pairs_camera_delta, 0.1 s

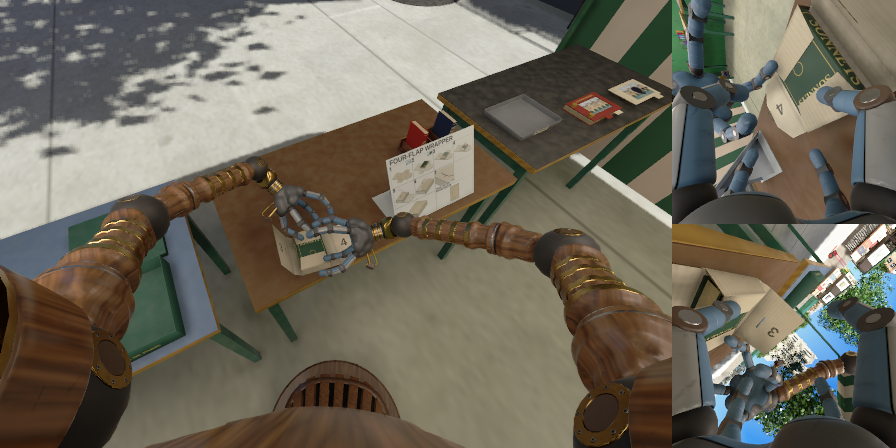R -52 77 927, -96 27 12, -24 -49 -84, 160, tips 0 -90 179, 90 0 179, 0 90 179, -90 -1 179. L -80 1 1028, 68 67 31, -74 63 24, 128, tips 0 73 179, 76 0 179, 0 -75 179, -75 0 178. Base. Camera 948, 0 -55 -84

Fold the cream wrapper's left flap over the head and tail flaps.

R: position x=-26 y=+17 z=-9 rotation rx=-0.6 ry=+0.6 rz=+1.9 grip=+6 thumb thumb_x=+0 thumb_y=-6 thumb_z=-1 index index_x=+0 index_y=+0 index_z=+0 middle middle_x=+0 middle_y=+0 middle_z=+0 ring ring_x=+0 ring_y=+0 ring_z=+0 | L: position x=-17 y=+15 z=-5 rotation rx=+0.4 ry=+2.5 rz=+3.5 grip=+15 thumb thumb_x=+0 thumb_y=+14 thumb_z=+0 index index_x=+0 index_y=+0 index_z=+0 middle middle_x=+0 middle_y=+0 middle_z=+0 ring ring_x=+0 ring_y=+0 ring_z=+0 | base forward=+0 left=+0 turn_left=+0.0
